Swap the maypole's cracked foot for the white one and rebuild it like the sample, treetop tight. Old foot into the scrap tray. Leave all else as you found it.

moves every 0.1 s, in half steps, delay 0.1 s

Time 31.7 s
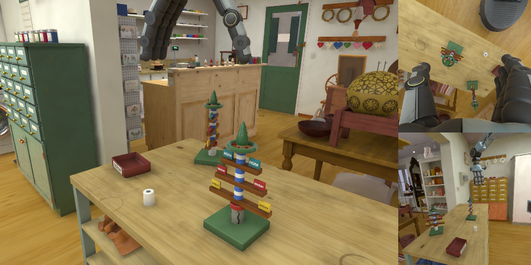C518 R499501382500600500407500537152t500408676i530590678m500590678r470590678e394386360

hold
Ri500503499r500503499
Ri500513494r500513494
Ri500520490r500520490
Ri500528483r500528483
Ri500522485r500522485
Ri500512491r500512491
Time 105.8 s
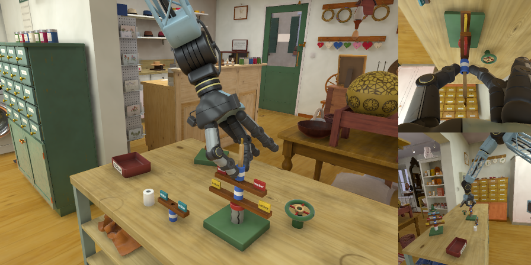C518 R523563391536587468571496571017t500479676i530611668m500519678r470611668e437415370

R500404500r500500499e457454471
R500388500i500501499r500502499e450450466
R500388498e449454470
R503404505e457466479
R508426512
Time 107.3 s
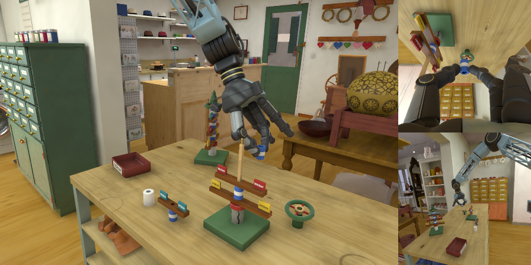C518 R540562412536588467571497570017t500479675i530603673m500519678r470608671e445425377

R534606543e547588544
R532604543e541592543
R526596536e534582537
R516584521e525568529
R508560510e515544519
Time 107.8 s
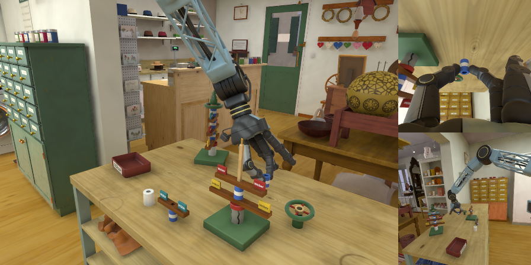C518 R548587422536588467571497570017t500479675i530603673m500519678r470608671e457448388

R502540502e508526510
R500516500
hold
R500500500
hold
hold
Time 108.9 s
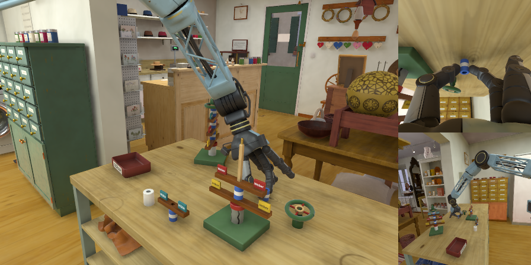C518 R549598423536587468571497571017t500479675i530603673m500519678r470608671e460456391

hold
hold
Rt500506498i500504498m500491497
Rt500502499i500501499m500497499
Rt500499500i500499500m500501500
Ri500499501
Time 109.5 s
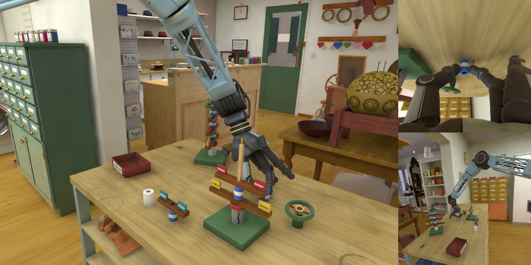C518 R549598423537587468571496571017t500479675i530605672m500519678r470608671e460457392

Rt500499500i500496502
Rt500499500m500501500
Rt500496500i500501500m500503500r500502499
Rt500493500i500509495m500506500r500507495
Rt500495500i500516489m500505500r500507495
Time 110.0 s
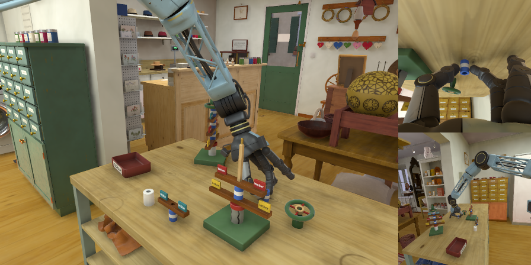C518 R549598423537587468571496571023t500476676i530603674m500523678r470608670e460457392

Ri500515489m500503500r500508494
R500496500i500509493m500499500r500507494
R500482500i500507494m500499500r500506495
R500460500i500505496
R500426500i500505496r500505495e485454481
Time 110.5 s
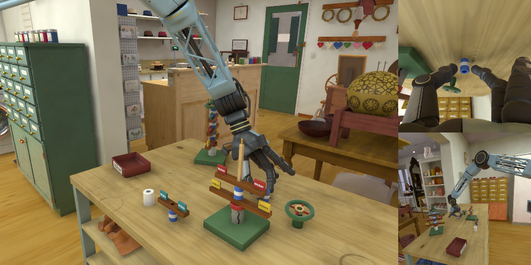C518 R549596423537587468571496571030t500472676i530614666m500525678r470617664e460456392

R496400497r500505496e477434473
R482390486i500505496r500505496e468418467
R462394474i500505496e458408465
R441412458i500505496r500505495e450404462
R423430444i500505495e444404461
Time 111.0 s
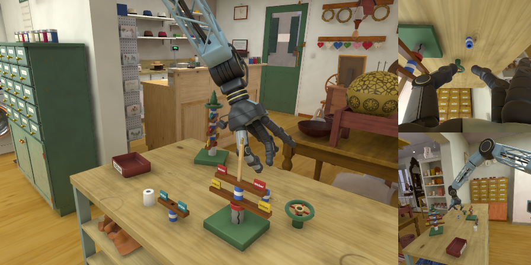C518 R544572420537587468570496571030t500472676i530620661m500525678r470622660e453439385

R415444437i500504496r500503497e441408460
R412450438i500504496r500505496e438414461
R417456437i500503497e442426464
R429470437r500503497e449440468
R455502440e474470477
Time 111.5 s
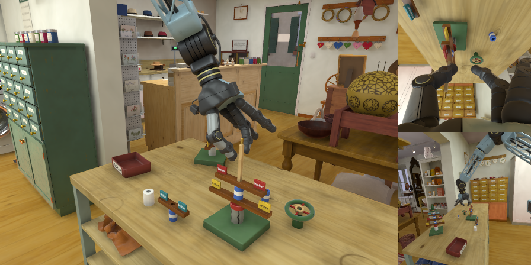C518 R523558404538587468570495571030t500472676i530620661m500525678r470625657e437416376

R484536448i500503497e505502487
R511562455i500503497e531528496
R523570464i500503497e540540502
R521556476i500507494e534536505
R515536485e522524504
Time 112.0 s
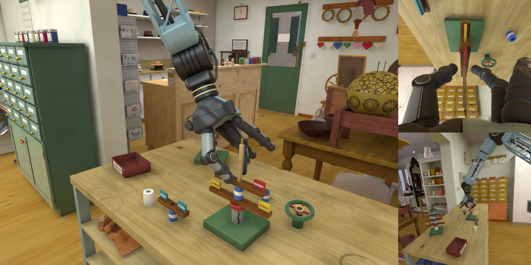C518 R522570393536587468571497571030t500472676i530617663m500525678r470625657e438416373

R507514495i500508493e510510502
Ri500503497
R500500500
hold
hold
hold
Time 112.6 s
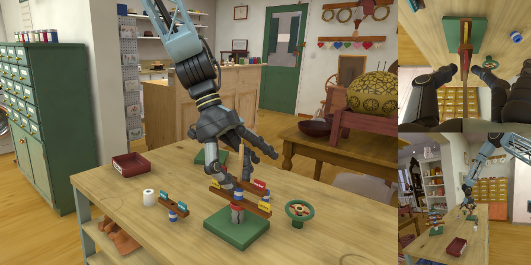C518 R523573391536587468571496571030t500472676i530625657m500525678r470625657e441420373

R500500500t500501500m500498500
Rt500505500m500495500
Rt500508500
Rt500509500m500495500
Rt500504500m500495500
Rt500504500m500495500
Rt500501500i500499501m500497499r500499501
Rt500504498i500495504m500493497r500495504
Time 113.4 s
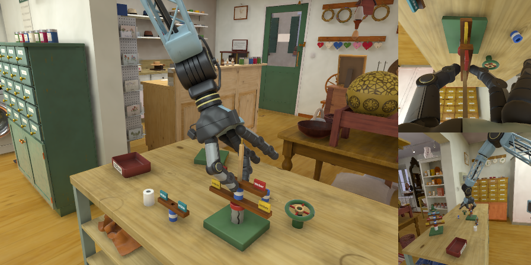C518 R524573391536587468571496571017t500479676i530625657m500519679r470625657e441420373

Rt500507497i500493506m500489495r500493506
Ri500492506r500492506
R500498500t500508497i500492506m500489496r500492506
R500484500i500492506r500492506
R500464500i500492505r500492505
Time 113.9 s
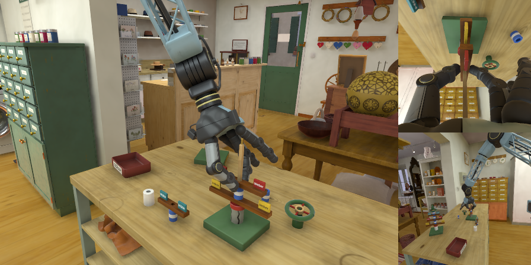C518 R524573391536587468571496571015t500480675i530616664m500518678r470616664e441420373

R498432500i500492505r500492505
R498406500i500492505r500492505e457450471
R500390500i500492505r500492505e450446464
R500388500500500500500i500492505r500492505e448448465
R500396502i500492504r500492504e450456474
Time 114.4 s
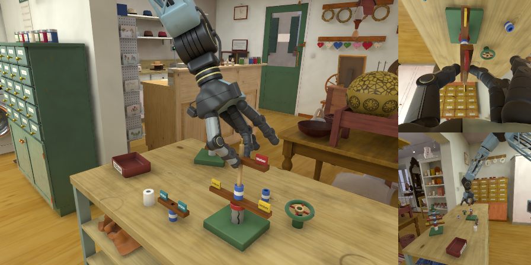C518 R523555391537587468570496571015t500480675i530604672m500518678r470604672e433410368

R501410504e459466480
R513440515
R526472532i500498501r500498501
R543512553
R551544565
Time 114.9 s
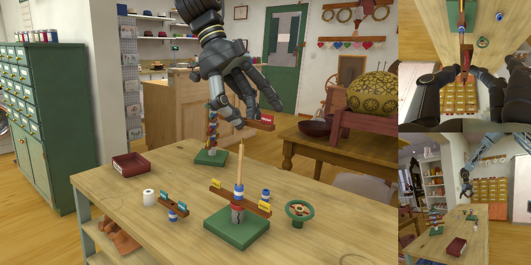C518 R526536394537587468570496571015t500480675i530596676m500518678r470596676e426404364

R553570565
R549582563e568574546
R545588560e567578544
R546590558500498498500e560582546
R544592557e554584549
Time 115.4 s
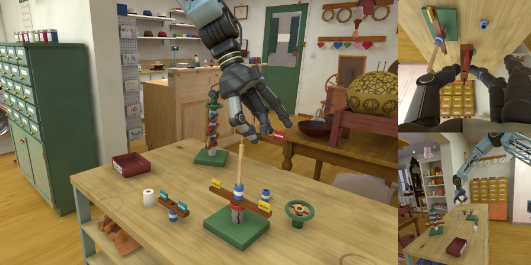C518 R538552410536587467571497571015t500480675i530595676m500518678r470595676e442421375

R539596552e550586546
R533600541e545584543
R525606529e539582538
R517598520e530572532
R508584512e522558525
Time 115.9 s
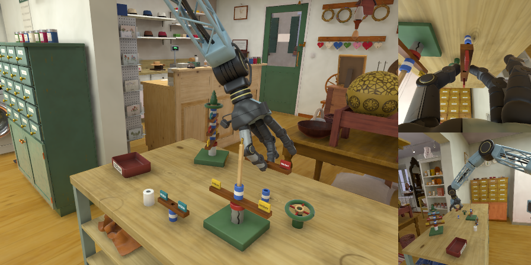C518 R548577421536587467571497571015t500480675i530595676m500518678r470595676e454443386

R501558504e513536515
R500538500
R500516498
R498506500
hold
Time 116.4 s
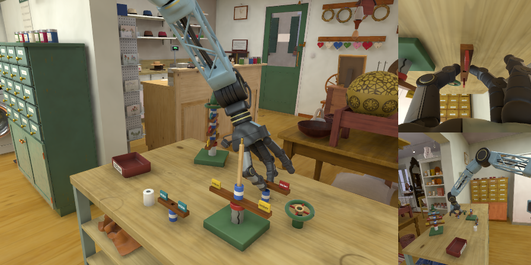C518 R549591423537587468570497571015t500480675i530595676m500518678r470595676e458452390

hold
hold
R502508498
R500516498500498500500
R500520498
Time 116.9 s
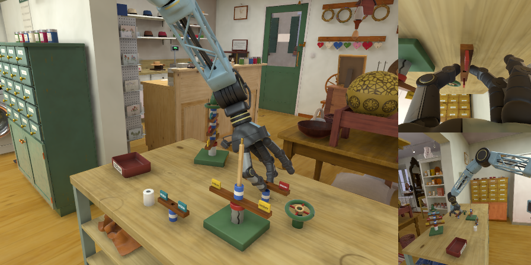C518 R549592423537587468570496571015t500480675i530595676m500518678r470595676e458452390

R500516500
hold
hold
hold
Rt500504499m500494498
Rt500500499m500499500
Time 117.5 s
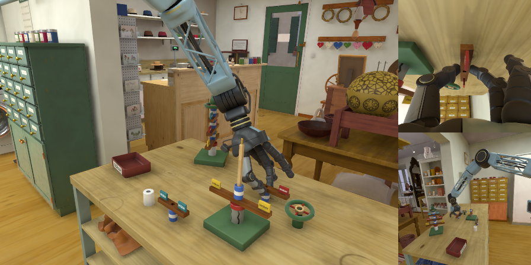C518 R549594423537587468570496572017t500479675i530595676m500519678r470595676e459454391

Rt500499500m500501500
Rt500499500
Rt500499500m500501500
Rt500499500m500501500
Rt500495500i500502499m500505500r500502499
Rt500494500i500515492r500515492
Ri500517491r500517491
Ri500516490r500516490
R498492500t500498500i500514490m500502500r500514490
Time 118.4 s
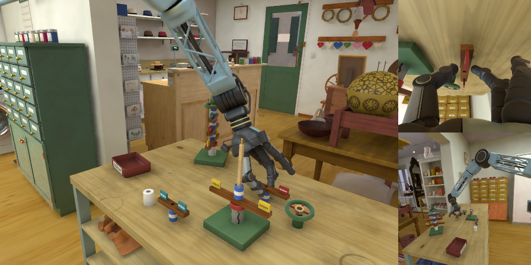C518 R549594423537587468570496572029t500473675i530609669m500525678r470609669e459454391

R498476500i500512490r500512490
R487450491i500510492r500510492
R470426478e475432473
R448420461
R429434447
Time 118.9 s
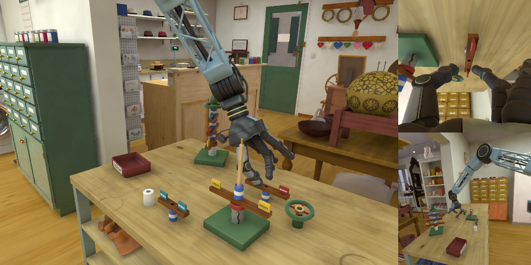C518 R545584420538587469569496572032t500472675i530625657m500527678r470625657e456446389

R416452441500502502500
R408462437e451418470
R415470433e453428468
R428478431e461442470
R456496432e477466473
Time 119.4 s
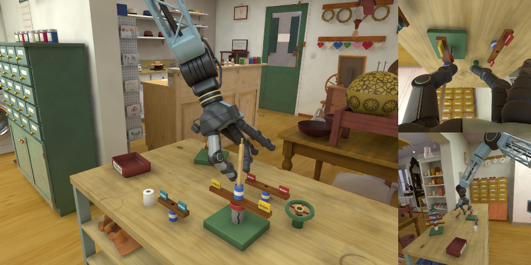C518 R524573405538587469570496572032t500472675i530625657m500527678r470625657e443424381

R490514437e501492476
R513526445
R521524465
R514516482
hold
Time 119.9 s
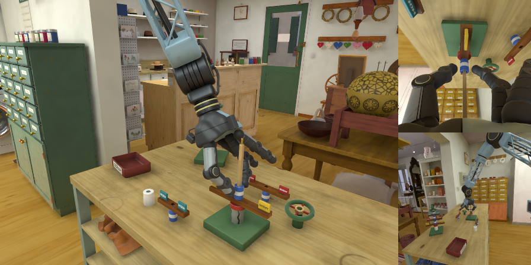C518 R523576392537587468570497571032t500472675i530625657m500527678r470625657e442421376

hold
hold
R498498500
Rt500501500m500498500
Rt500504500m500495500
Rt500508500
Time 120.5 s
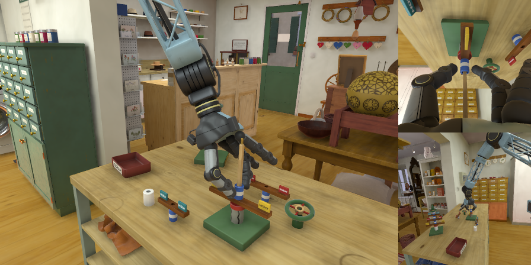C518 R523576391537587468570497571031t500472675i530625657m500526678r470625657e443422376

Rt500504500m500495500
Rt500504500m500495500
Rt500504500m500495500
Rt500499501m500499500
Rt500502499i500499501m500495498r500499501
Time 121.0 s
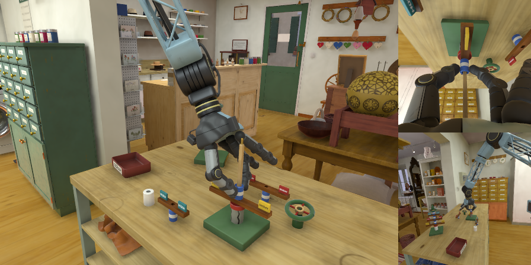C518 R523576391537587468570497571019t500478676i530625657m500520679r470625657e443422376

Rt500505498i500496504m500491496r500496503
Rt500507497i500491507m500489495r500492507
R500496500i500491507r500493506
R500482500t500507498i500492506m500489497r500492506
R500460500i500492506r500492506
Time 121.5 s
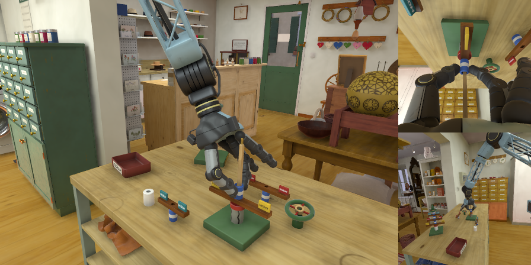C518 R523576391537587468570497571017t500478675i530616664m500518677r470618663e443422376

R498428500i500492505r500492505
R498402500i500492505r500492505e456448467
R500386500i500492505r500492505e449444459
R500382500i500492505r500492505e446446461
R500382500e445448469
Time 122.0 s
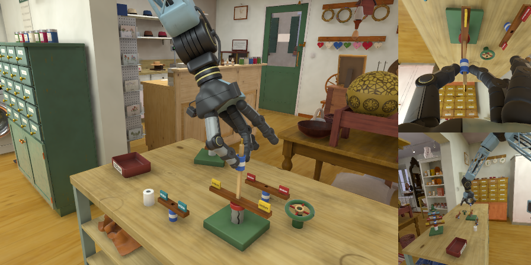C518 R523555391537587468570496571017t500478675i530604672m500519678r470605672e434411370

R500388502e448454474
R497408506e459464482
R493434515e471478492
R486472540
R480508563
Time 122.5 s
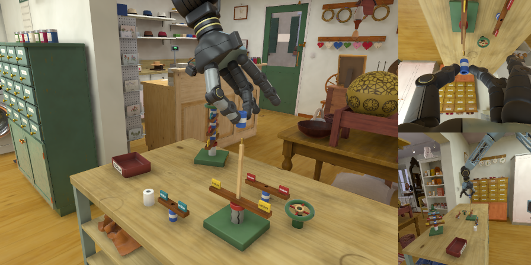C518 R522532393537587468570496571017t500478675i530600675m500519678r470600674e422401364

R475550575
R474580572
R475598564e544546555
R478600563e546550556
R478600561e544554557
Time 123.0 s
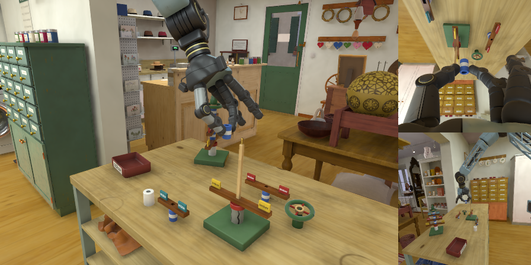C518 R516548411537587468570497571017t500478675i530600675m500519678r470600674e427407375

R478600561e539558561
R478600561e537562562
R478598561e534564564
R478598561e532566565
R476600559e528568565
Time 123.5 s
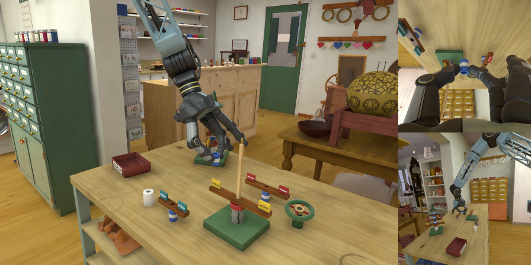C518 R511573426536587468570497571017t500478675i530600675m500519678r470600674e438422390

R483592548500500498500e524566556
R488582532
R495558513
R497538504502500500500
R498518500
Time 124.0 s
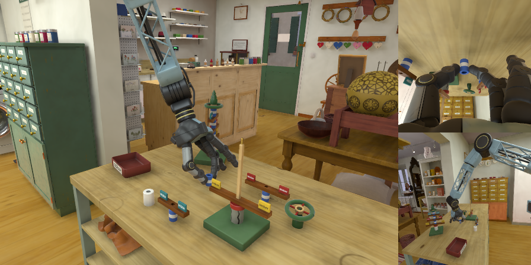C518 R508593435537587467571497571017t500478675i530600675m500519678r470600674e443438403

hold
hold
R500498500
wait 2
R500508500
R502516500
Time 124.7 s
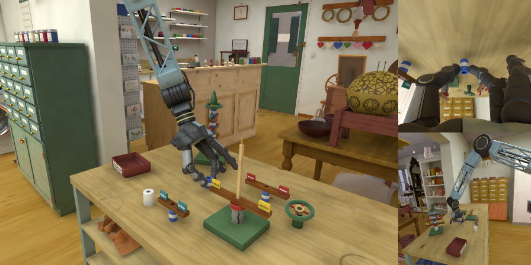C518 R508595435536587468571497571017t500478675i530600675m500519678r470600674e444439404

R502520502
R500516502
hold
hold
hold
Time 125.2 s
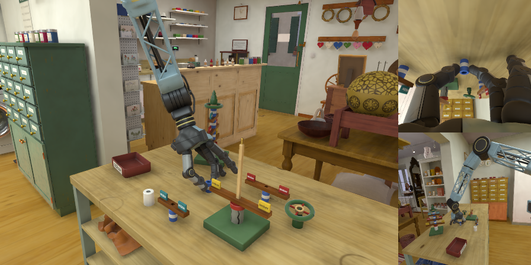C518 R508598435536587468571497571017t500478675i530600675m500519678r470600674e445441405

Rt500505498m500492497
Rt500502499m500497499
Rt500499500m500501500
hold
Rt500499500m500501500
Rt500499500
Rt500497500m500503500
Rt500494500i500508495m500507500r500508495
Ri500514491m500506500r500514491
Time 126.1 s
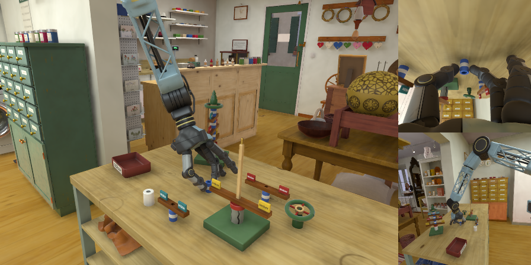C518 R508598435536587468571497571023t500475676i530600675m500522678r470601674e445441405

Rt500497500i500515490r500514491
R500498500t500500501i500515489m500500499r500514490
R500486498t500501500i500512491m500499500r500511491
R499468494i500509493m500499500r500508493
R498442477i500505496e488454467
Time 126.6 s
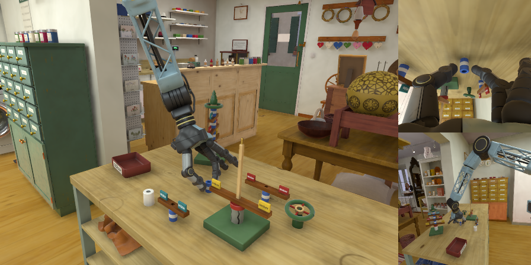C518 R508596435537587468571497571031t500472676i530622660m500526678r470620661e445441405

R498424459r500503497e481436451
R500416437e475426442
R498420424e471428439
R498424418e470430435
R500432418e469438437
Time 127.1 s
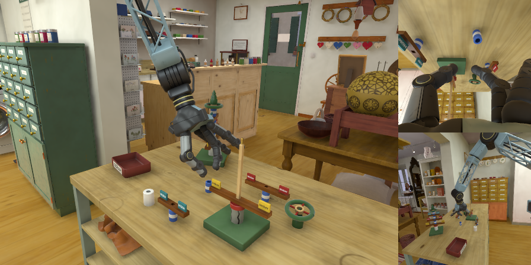C518 R508578422537587468570496571030t500472676i530624657m500526678r470624657e439425394

R509452420e478456445
R521480425e494480456
R536520430e519508473
R547550438e540532485
R546562450e546544493
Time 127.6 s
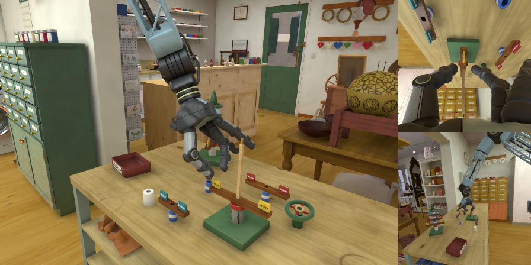C518 R512572402537587468570496571030t500472676i530624657m500526678r470624657e436416381

R541556459
R528538473
R516524483
R507512493
hold
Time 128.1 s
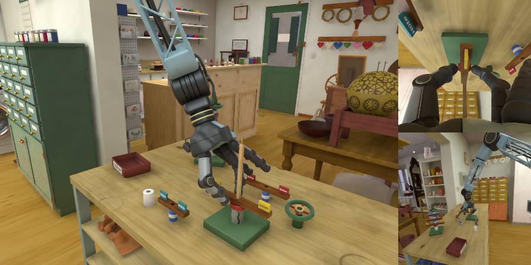C518 R520583394536587468571497571030t500472676i530624657m500526678r470624657e444425380

hold
hold
Rt500503500m500496500
Rt500507500m500493500
Rt500510500m500490500
Rt500505500m500495500
